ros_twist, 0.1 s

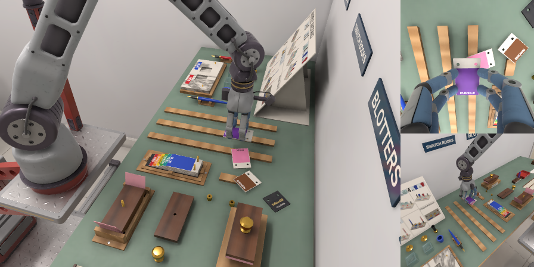R 755 253 933, 1 1 -100, 2 -100 -1, 34, tips 18 -23 146, 18 27 146, -18 27 146, -18 -27 147. Base. Camera 845 -433 1498, -22 73 -65, 96 29 0

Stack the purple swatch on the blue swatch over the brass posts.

twist: {linear: {x: -0.198, y: -0.174, z: -0.002}, angular: {x: -0.03, y: -0.04, z: 0.00}}
gripper: {position: 0.020}
thumb: {thumb_x: 0.000, thumb_y: 0.000, thumb_z: 0.000}
index: {index_x: 0.000, index_y: 0.000, index_z: 0.000}
middle: {middle_x: 0.000, middle_y: 0.000, middle_z: 0.000}
ring: {ring_x: 0.000, ring_y: 0.000, ring_z: 0.000}
cmd_vel: {linear: {x: 0.000, y: 0.000}, angular: {z: 0.00}}
